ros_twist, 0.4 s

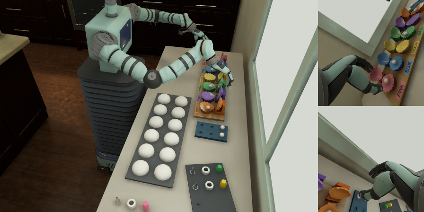R 657 -202 1078, 11 -9 -99, 93 -33 14, 48, tips 13 9 104, 18 70 105, 4 70 105. L 516 289 1023, 33 1 -94, -86 40 -30, 48, tips 13 -9 105, 18 -70 105, 3 -69 106. Base. Camera 567 -1252 1811, -17 73 -66, 98 22 -1

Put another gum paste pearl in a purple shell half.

right_twist: {linear: {x: 0.059, y: -0.219, z: -0.143}, angular: {x: 0.40, y: 0.03, z: -0.65}}
right_gripper: {position: 0.048}
right_thumb: {thumb_x: 0.000, thumb_y: 0.000, thumb_z: 0.000}
right_index: {index_x: 0.000, index_y: 0.000, index_z: 0.000}
right_middle: {middle_x: 0.000, middle_y: 0.000, middle_z: 0.000}
left_twist: {linear: {x: -0.090, y: -0.005, z: 0.056}, angular: {x: -0.26, y: 0.01, z: 0.18}}
left_gripper: {position: 0.048}
left_thumb: {thumb_x: 0.000, thumb_y: 0.000, thumb_z: 0.000}
left_index: {index_x: 0.000, index_y: 0.000, index_z: 0.000}
left_middle: {middle_x: 0.000, middle_y: 0.000, middle_z: 0.000}
cmd_vel: {linear: {x: 0.000, y: 0.000}, angular: {z: 0.000}}
